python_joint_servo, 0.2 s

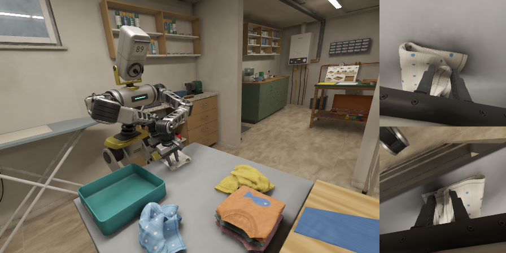R joints 95 25 -118 131 60 -66 134, 311 -48 24, 23 13 -97, 31 93 19, 31. L joints 73 -13 -88 64 74 -103 -125, 393 -86 25, -8 25 -96, -37 -91 -20, 31. Torso joints 338. Base. Camera 926 -660 460, -56 77 -31, 82 56 -7
right.servo_j([1.662, 0.439, -2.053, 2.295, 1.045, -1.150, 2.335])
right.gripper.move(0.031)
left.servo_j([1.282, -0.222, -1.529, 1.114, 1.294, -1.805, -2.175])
left.gripper.move(0.031)
torso.move(0.338)
base.move(0.000, 0.000, 0.000)

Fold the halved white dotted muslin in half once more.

right.servo_j([1.681, 0.360, -2.037, 2.235, 1.181, -1.225, 2.310])
right.gripper.move(0.034)
left.servo_j([1.255, -0.153, -1.475, 1.181, 1.314, -1.749, -2.181])
left.gripper.move(0.035)
